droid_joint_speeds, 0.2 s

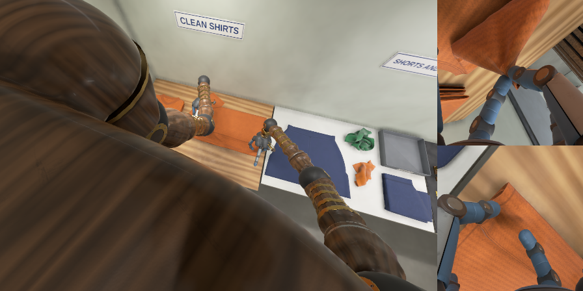R joints 6 37 -81 51 49 -77 -62, 537 12 862, -24 -10 -97, -37 93 0, 45, tips 0 -32 179, 146 0 157, 0 32 179, -146 0 157. L joints 6 25 44 57 -32 -113 67, 424 487 949, -59 -23 -77, 37 -93 0, 0, tips 0 10 179, 129 0 171, 0 -10 181, -116 0 177. Torso joints 720. Base. Head 38 70. Camera 81 36 1937, 26 20 -94, 61 -79 0

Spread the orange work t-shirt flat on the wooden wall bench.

[-0.01, 0.00, 0.01, -0.02, 0.01, 0.01, -0.01, 0.77, 0.000, 0.000, 0.000, 0.000, 0.000, 0.000, 0.000, 0.000, 0.000, 0.000, 0.000, 0.000, -0.49, -0.04, 0.67, 0.37, -0.36, -0.15, -0.26, 1.00, 0.000, 0.000, 0.000, 0.000, 0.000, 0.000, 0.000, 0.000, 0.000, 0.000, 0.000, 0.000, 0.002, 0.000, 0.000, 0.00, 0.00, 0.00]
